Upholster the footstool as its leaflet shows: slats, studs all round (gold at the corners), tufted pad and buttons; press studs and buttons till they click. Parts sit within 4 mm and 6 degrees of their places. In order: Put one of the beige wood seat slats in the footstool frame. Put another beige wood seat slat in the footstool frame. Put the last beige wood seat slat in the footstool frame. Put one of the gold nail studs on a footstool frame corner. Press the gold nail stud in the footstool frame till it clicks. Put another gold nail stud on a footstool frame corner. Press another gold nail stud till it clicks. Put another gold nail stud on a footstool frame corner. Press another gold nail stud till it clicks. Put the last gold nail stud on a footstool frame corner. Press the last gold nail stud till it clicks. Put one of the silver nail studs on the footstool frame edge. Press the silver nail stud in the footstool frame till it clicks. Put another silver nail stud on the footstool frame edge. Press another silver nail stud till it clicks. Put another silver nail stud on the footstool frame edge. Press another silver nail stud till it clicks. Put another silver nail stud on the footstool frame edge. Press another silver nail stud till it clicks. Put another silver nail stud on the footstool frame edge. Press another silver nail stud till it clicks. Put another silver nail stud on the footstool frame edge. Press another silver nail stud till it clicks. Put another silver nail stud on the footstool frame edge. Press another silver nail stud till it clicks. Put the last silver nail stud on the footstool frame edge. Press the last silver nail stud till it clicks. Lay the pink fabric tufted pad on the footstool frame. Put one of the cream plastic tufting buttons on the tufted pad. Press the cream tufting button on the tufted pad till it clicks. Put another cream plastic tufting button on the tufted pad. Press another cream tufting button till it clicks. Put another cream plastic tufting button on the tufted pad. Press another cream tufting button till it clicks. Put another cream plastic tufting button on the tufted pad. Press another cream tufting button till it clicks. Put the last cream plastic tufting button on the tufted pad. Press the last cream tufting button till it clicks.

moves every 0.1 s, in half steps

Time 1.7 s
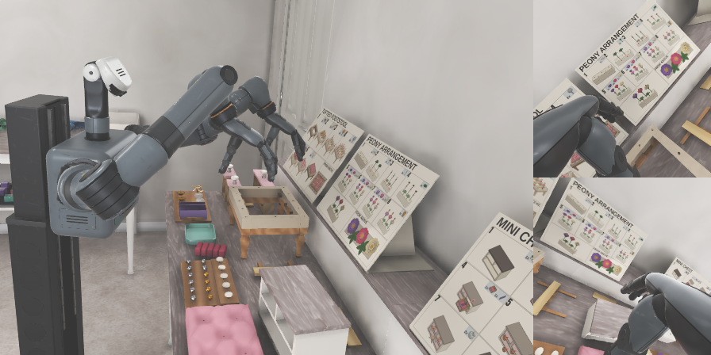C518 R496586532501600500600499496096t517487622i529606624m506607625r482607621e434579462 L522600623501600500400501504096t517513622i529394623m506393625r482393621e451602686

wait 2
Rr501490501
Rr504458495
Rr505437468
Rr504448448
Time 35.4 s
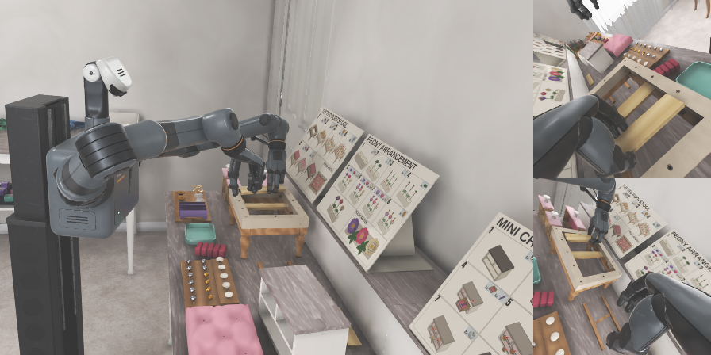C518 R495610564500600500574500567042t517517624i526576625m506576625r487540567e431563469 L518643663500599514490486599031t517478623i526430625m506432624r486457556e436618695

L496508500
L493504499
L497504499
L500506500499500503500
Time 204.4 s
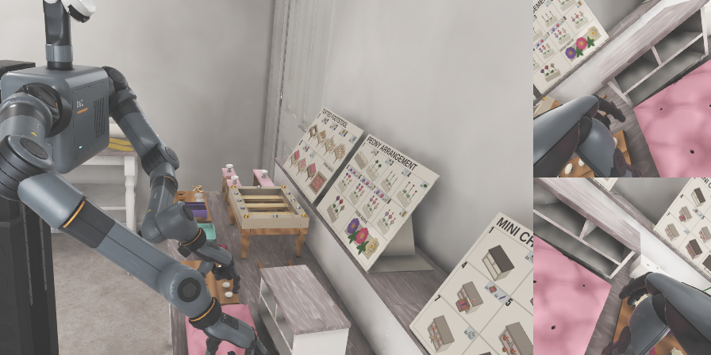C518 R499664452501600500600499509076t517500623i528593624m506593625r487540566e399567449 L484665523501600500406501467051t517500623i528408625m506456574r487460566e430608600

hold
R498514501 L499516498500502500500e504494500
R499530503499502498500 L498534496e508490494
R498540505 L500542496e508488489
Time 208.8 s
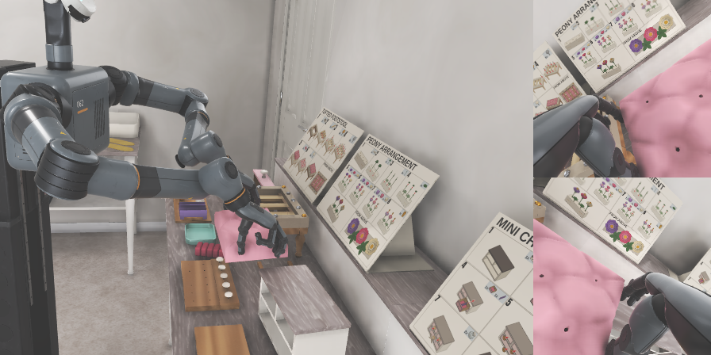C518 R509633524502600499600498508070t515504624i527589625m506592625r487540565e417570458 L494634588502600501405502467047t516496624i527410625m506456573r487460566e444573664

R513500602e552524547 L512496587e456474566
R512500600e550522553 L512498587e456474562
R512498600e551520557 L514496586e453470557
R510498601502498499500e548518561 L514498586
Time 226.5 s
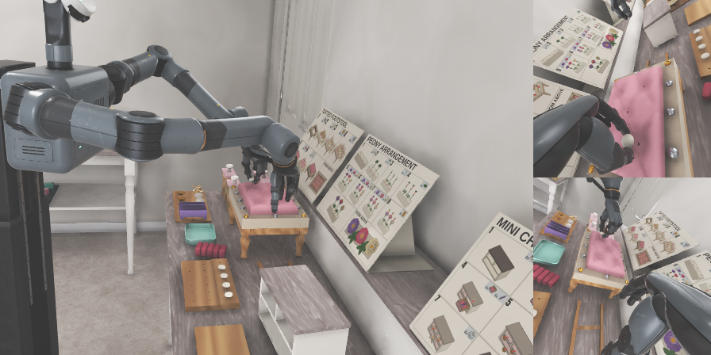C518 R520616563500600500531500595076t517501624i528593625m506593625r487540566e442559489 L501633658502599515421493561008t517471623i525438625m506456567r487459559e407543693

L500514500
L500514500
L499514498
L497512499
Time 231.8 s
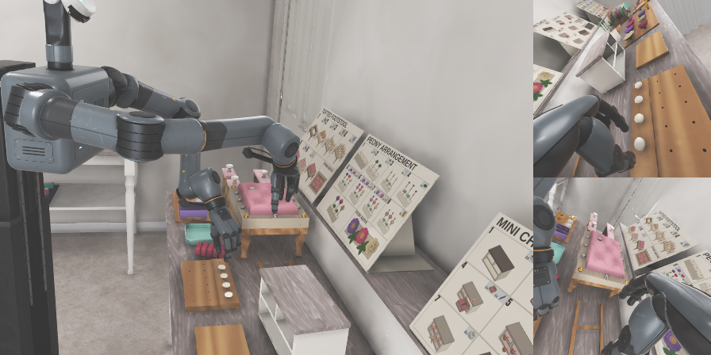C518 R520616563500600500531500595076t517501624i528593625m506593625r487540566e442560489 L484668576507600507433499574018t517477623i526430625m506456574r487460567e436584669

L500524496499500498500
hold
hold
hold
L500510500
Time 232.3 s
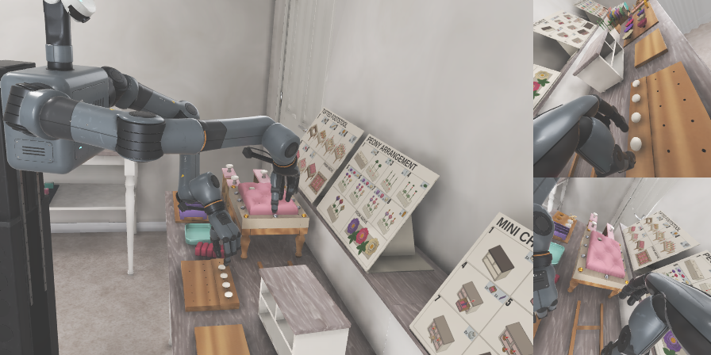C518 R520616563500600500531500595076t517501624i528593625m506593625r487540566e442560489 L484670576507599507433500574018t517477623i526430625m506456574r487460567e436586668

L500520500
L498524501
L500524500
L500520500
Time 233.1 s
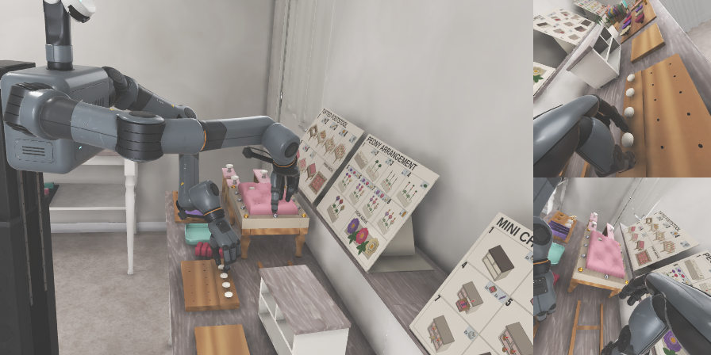C518 R520616563500600500531500595076t517501624i528593625m506593625r487540566e442560489 L484676576507599507433500574018t517477623i526430625m506456574r487460567e435590667

hold
Lt500497500i499506499
hold
Lt500496500i499506500
Lt500496500i499504500
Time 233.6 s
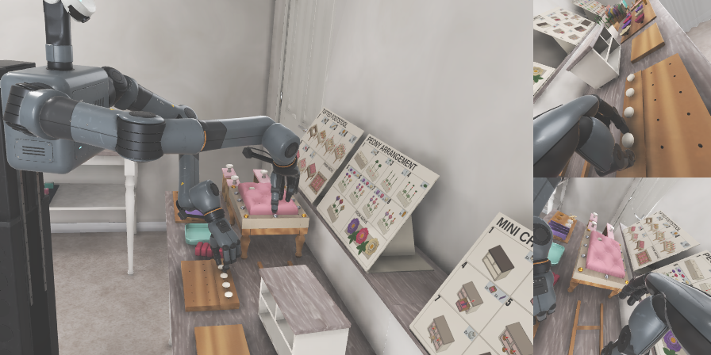C518 R520616563500600500531500595076t517501624i528593625m506593625r487540566e442560489 L484676576507599507433500574012t517475623i525435625m506456574r487460567e435590667

Lt500496500i500499500
Lt500496500
Lt500496500
Lt500496500
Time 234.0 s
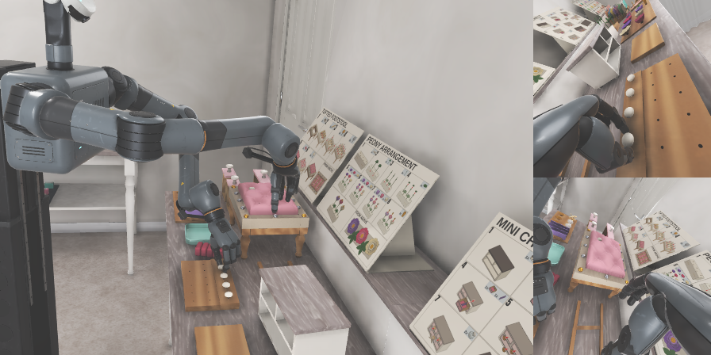C518 R520616563500600500531500595076t517501624i528593625m506593625r487540566e442560489 L484676576507599507433500574008t517470624i525434625m506456574r487460567e435590667

Lt501500500i500501500
Lt501497499i500505499m500500499r500500499
Lt501496499i500506499m500500497r500500497
Lt500496499i500504499
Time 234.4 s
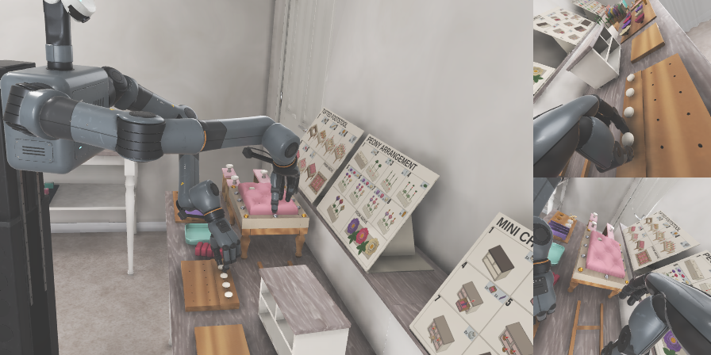C518 R520616563500600500531500595076t517501624i528593625m506593625r487540566e442560489 L484677576507599507433500574007t517469623i525435625m506456573r487460565e435590667

L500490500t500496499i500504499m500500497r500500497
L500474500m500500497r500500497
L503452505t501495499i500505499m500500497
L507436517500498500500m500500497r500499498
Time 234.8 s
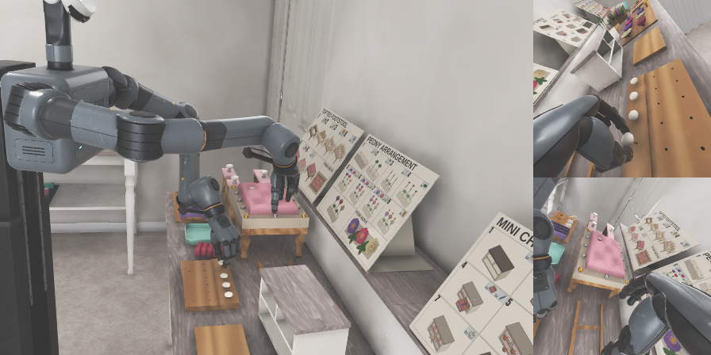C518 R520616563500600500531500595076t517501624i528593625m506593625r487540566e442560489 L484671577508599507433500574006t516469623i525436625m506456569r487460562e435586669

L513422529r500499498
L519414544500496500500t501494499i499506499m500500498e496426539
L525408555500494500500i499507498m500500498r500499498e488416542
L523412556t501493498m500499498r500499498e482418539
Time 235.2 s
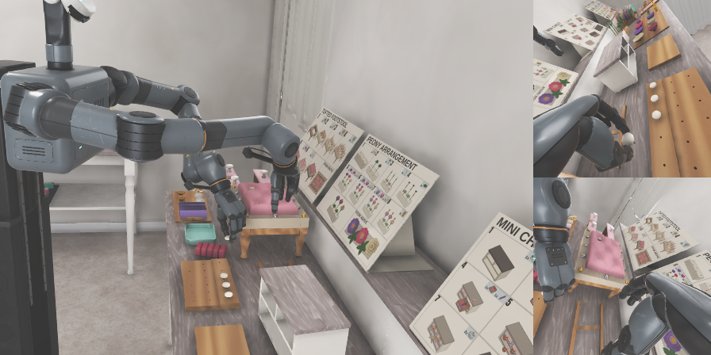C518 R520616563500600500531500595076t517501624i528593625m506593625r487540566e442560489 L488653585508599506431501572006t516469623i525436625m506456567r487458559e434572677

L526414558501496502500t501492497i499508497m500499498r500499498
L528416562501494502500t502490497i499509497m500499498r500499498
L532424569500494500500
L535436579500496500500
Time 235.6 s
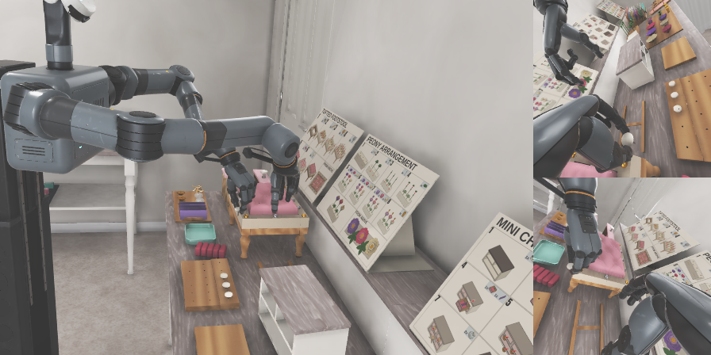C518 R520616563500600500531500595076t517501624i528593625m506593625r487540566e442560489 L493637597507600507429500570006t516468623i525436625m506455564r486457557e427556684

L538452589501496502500m500500499
L541466594501494502500
L544482596500494500500
L544494596500494500500
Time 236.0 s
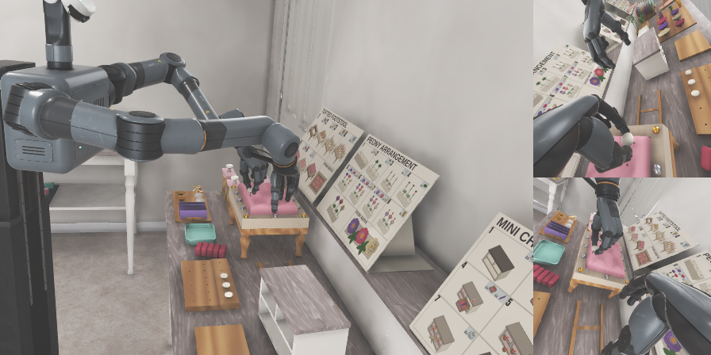C518 R520616563500600500531500595076t517501624i528593625m506593625r487540566e442560489 L502627619507600507426500567006t516468623i525436625m506455563r486457557e419547689

L543500599502494499500
L543504599502496499500e490486503
L544504601502496499500e497488499
L543504597500494500500
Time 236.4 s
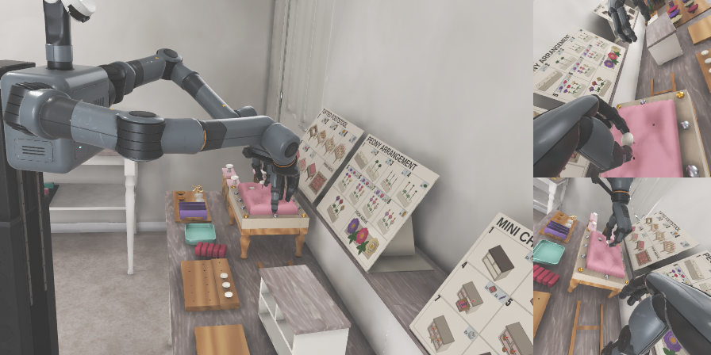C518 R520616563500600500531500595076t517501624i528593625m506593625r487540566e442559489 L511628641507599507424501565006t516468623i525436625m506455563r486457557e417544689

L542506596501494502500
L540504592
L532508574502498499500
L520516546
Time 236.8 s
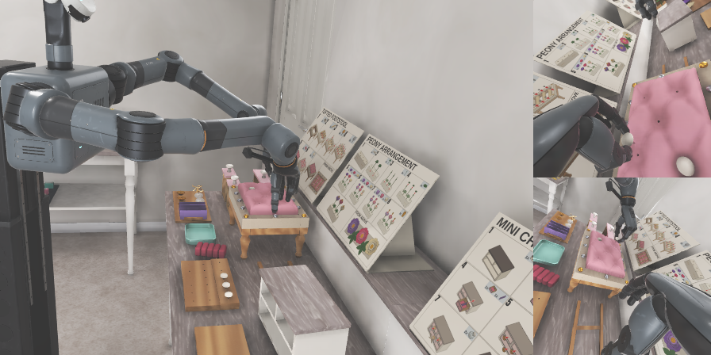C518 R520616563500600500531500595076t517501624i528593625m506593625r487540566e442559489 L519629658506600508422500562006t516468623i525436625m506455563r486457557e419546689

L509516520500498500500
L501508506
hold
hold
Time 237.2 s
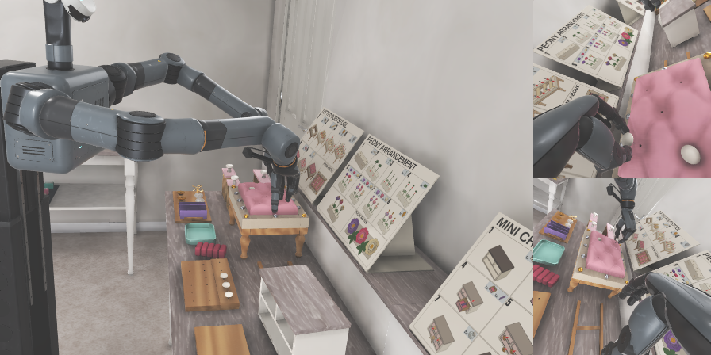C518 R520616563500600500531500595076t517501624i528593625m506593625r487540566e442559489 L520632662506600507421500562006t516468623i525436625m506455563r486457557e420548688

hold
L500508500497500495500
L498516501495500491500t504491498i499510497
L498518501496500493500
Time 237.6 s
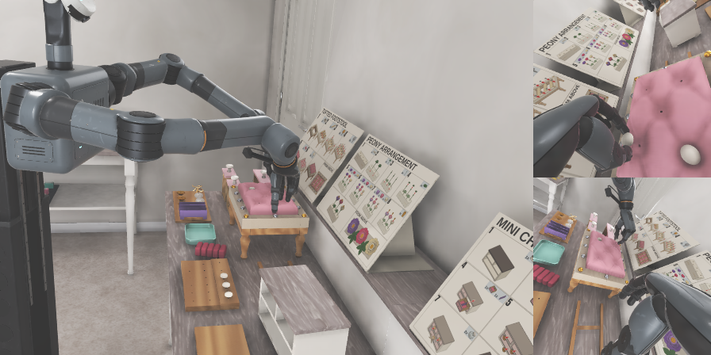C518 R520616563500600500531500595076t517501624i528593625m506593625r487540566e442560489 L521633662509599506421504562006t516468623i525436625m506455563r486457557e419549689

L498516501
L500514500
L500514500
L500512500
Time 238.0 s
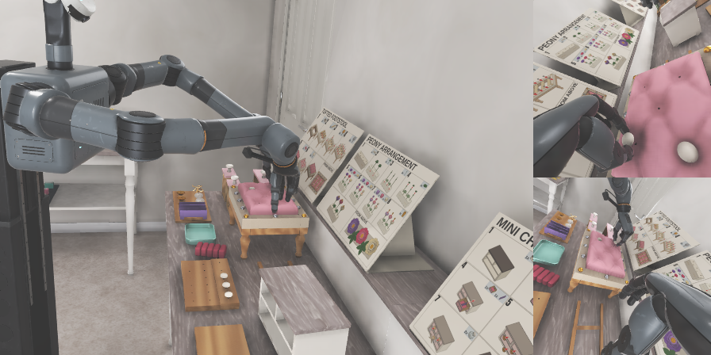C518 R520616563500600500531500595076t517501624i528593625m506593625r487540566e442559489 L521636662511599505421505562006t517468623i525436625m506455563r486457557e420550689

L500510500
hold
hold
hold
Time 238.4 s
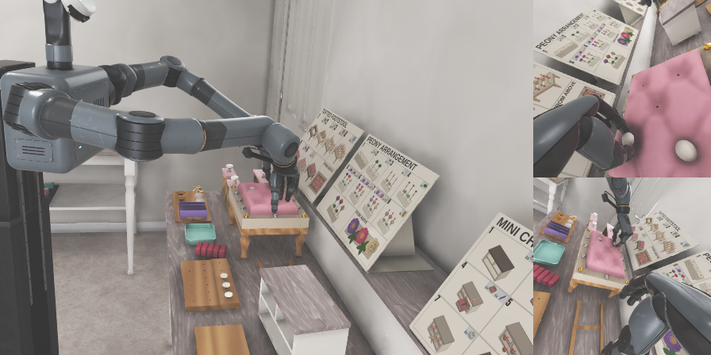C518 R520616563500600500531500595076t517501624i528593625m506593625r487540566e442559489 L521638662511599505421505562006t517468623i525436625m506455563r486457557e420551689

hold
hold
L500502500t501495499i500505499
L500504500t500501500i500501500
Li500499500
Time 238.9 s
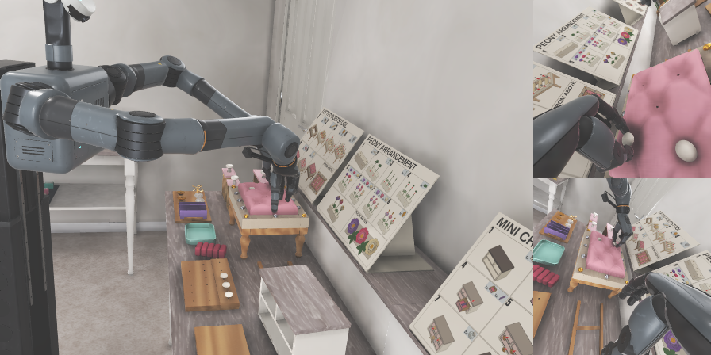C518 R520616563500600500531500595076t517501624i528593625m506593625r487540566e442559489 L521638662511599505421505562007t517469623i525436625m506455563r486457557e420551689

Lt500502500i500499500
Lt500503500i500498499
L498500501t500504500i500498499
L498490501t500508501i500495500m500501504r500501504
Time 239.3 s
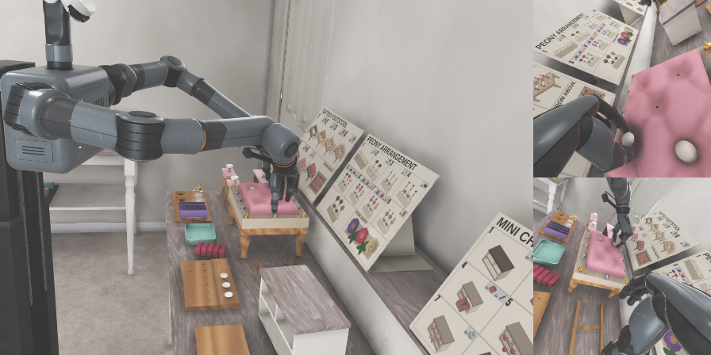C518 R520616563500600500531500595076t517501624i528593625m506593625r487540566e442560489 L521638662511599505421505562009t517470623i525433624m506455563r486457557e420551689

L497482504501500502500t500510501m500502507r500501505
L489482510506498508500t500506501i500498501m500502507r500501505
L482492517512498514500t500502500m500500506r500501505e501482497
L484502517513498516500t500499500i500501500m500499505r500501504
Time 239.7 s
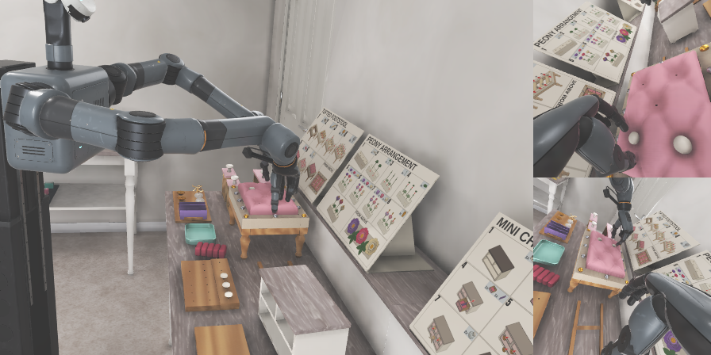C518 R520616563500600500531500595076t517501624i528593625m506593625r487540566e442560489 L518635665505599510421498561018t517478624i526430625m506457571r487458563e419548689

L490506512510498515500r500501504
L496516505m500500502
L500522500504500503500
L498524501
